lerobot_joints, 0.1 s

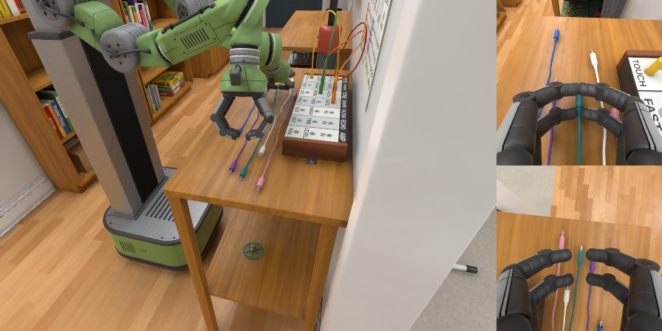R joints 2 -5 48 69 104 136 -69, 519 -316 853, 5 -41 -91, -99 -14 0, 16, tips 19 -16 131, 18 16 131, -18 16 131, -18 -16 130. L joints -30 14 38 34 11 -141 -100, 508 136 797, 0 76 -65, 100 1 0, 0, tips 19 4 131, 18 -5 131, -18 -9 131, -18 10 131. Torso joints 677. Base. Camera 687 -801 1183, -25 75 -61, 96 28 -4
{"right_j1.pos": 1.9, "right_j2.pos": -4.7, "right_j3.pos": 48.4, "right_j4.pos": 68.9, "right_j5.pos": 103.8, "right_j6.pos": 135.7, "right_j7.pos": -69.3, "right_grip.pos": 13, "right_thumb_x.pos": 18.5, "right_thumb_y.pos": -16.1, "right_thumb_z.pos": 130.8, "right_index_x.pos": 18.4, "right_index_y.pos": 16.0, "right_index_z.pos": 130.6, "right_middle_x.pos": -18.4, "right_middle_y.pos": 16.2, "right_middle_z.pos": 130.5, "right_ring_x.pos": -18.4, "right_ring_y.pos": -15.6, "right_ring_z.pos": 130.5, "left_j1.pos": -30.4, "left_j2.pos": 13.6, "left_j3.pos": 37.7, "left_j4.pos": 34.3, "left_j5.pos": 11.1, "left_j6.pos": -141.0, "left_j7.pos": -100.4, "left_grip.pos": 0, "left_thumb_x.pos": 19.1, "left_thumb_y.pos": 3.7, "left_thumb_z.pos": 130.8, "left_index_x.pos": 18.4, "left_index_y.pos": -5.3, "left_index_z.pos": 130.9, "left_middle_x.pos": -18.4, "left_middle_y.pos": -8.6, "left_middle_z.pos": 130.6, "left_ring_x.pos": -18.4, "left_ring_y.pos": 9.7, "left_ring_z.pos": 130.8, "t1.pos": 676.8, "forward.pos": 0.0, "left.pos": 0.0, "turn_left.pos": 0.0}

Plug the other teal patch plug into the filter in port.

{"right_j1.pos": 1.9, "right_j2.pos": -4.7, "right_j3.pos": 48.4, "right_j4.pos": 68.9, "right_j5.pos": 103.8, "right_j6.pos": 135.7, "right_j7.pos": -69.3, "right_grip.pos": 12, "right_thumb_x.pos": 18.5, "right_thumb_y.pos": -16.5, "right_thumb_z.pos": 131.2, "right_index_x.pos": 18.4, "right_index_y.pos": 15.5, "right_index_z.pos": 131.2, "right_middle_x.pos": -18.4, "right_middle_y.pos": 16.7, "right_middle_z.pos": 130.3, "right_ring_x.pos": -18.4, "right_ring_y.pos": -15.5, "right_ring_z.pos": 130.5, "left_j1.pos": -28.7, "left_j2.pos": 8.9, "left_j3.pos": 43.3, "left_j4.pos": 38.8, "left_j5.pos": 16.3, "left_j6.pos": -141.2, "left_j7.pos": -103.2, "left_grip.pos": 0, "left_thumb_x.pos": 18.7, "left_thumb_y.pos": -15.2, "left_thumb_z.pos": 114.7, "left_index_x.pos": 18.4, "left_index_y.pos": 23.1, "left_index_z.pos": 105.8, "left_middle_x.pos": -18.4, "left_middle_y.pos": 19.2, "left_middle_z.pos": 108.1, "left_ring_x.pos": -18.4, "left_ring_y.pos": -18.3, "left_ring_z.pos": 108.1, "t1.pos": 676.8, "forward.pos": 0.1, "left.pos": -0.1, "turn_left.pos": 0.0}
